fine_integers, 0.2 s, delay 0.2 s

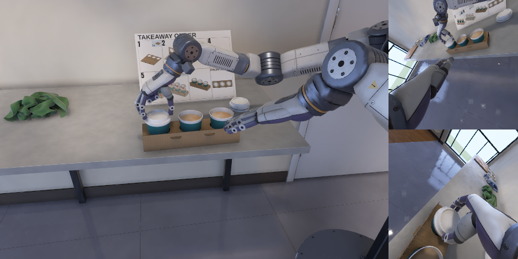R 745 -199 872, 0 0 -100, 98 22 0, 67, tips 15 3 124, 24 86 126, 7 85 125, -10 43 56, -22 42 51. L 466 107 953, 0 0 -100, -75 66 0, 31, tips 56 -104 75, 27 -144 96, 5 -156 100, -18 -144 98, -40 -123 85. Base. Camera 640 563 1279, -2 -85 -52, -100 2 0
74494,-19909,87166,-19665,-24493,-62,6746,1496,340,12423,2433,8629,12557,650,8543,12536,-997,4294,5598,-2199,4200,5066,46557,10732,95314,-12885,28636,-20,3108,5596,-10364,7471,2692,-14374,9624,477,-15569,9961,-1755,-14447,9793,-3981,-12308,8535,0,0,0

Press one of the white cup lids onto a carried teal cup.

74508,-19941,87047,-19659,-24482,-41,8783,1481,-365,12435,2433,9629,12557,653,10159,12521,-994,4162,5945,-2206,4072,5489,46586,10727,95281,-12886,28638,-16,3054,5522,-10370,7472,2699,-14371,9628,470,-15579,9958,-1758,-14445,9797,-3989,-12318,8549,1,-13,-5
